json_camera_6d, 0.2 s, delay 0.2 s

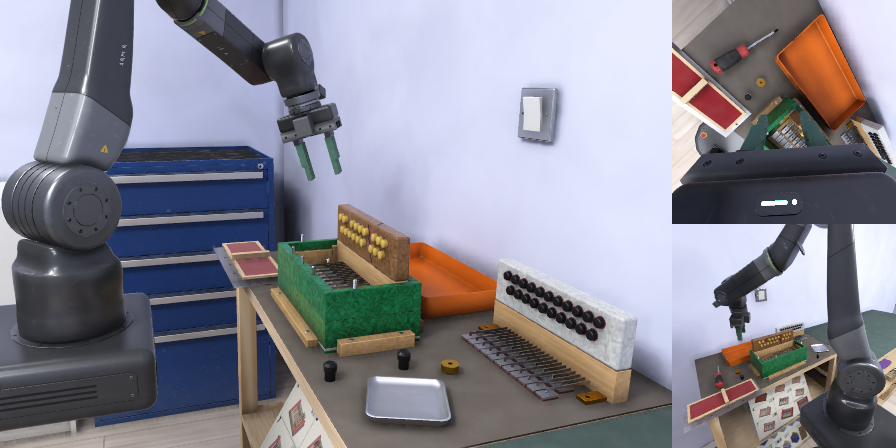R -24 -104 1157, 28 93 25, 93 -19 -32, 46. Base. Camera 387, 1 -97 -23
{"arm": {"position": [-0.024, -0.104, 1.157], "rotation": [0.251, -0.323, 0.913, 0.927, -0.191, -0.322], "gripper": 0.046}, "base": [0.000, 0.000, 0.000]}

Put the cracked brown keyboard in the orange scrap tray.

{"arm": {"position": [0.000, -0.096, 1.108], "rotation": [0.845, -0.273, 0.460, 0.503, 0.114, -0.857], "gripper": 0.046}, "base": [0.000, 0.000, 0.000]}
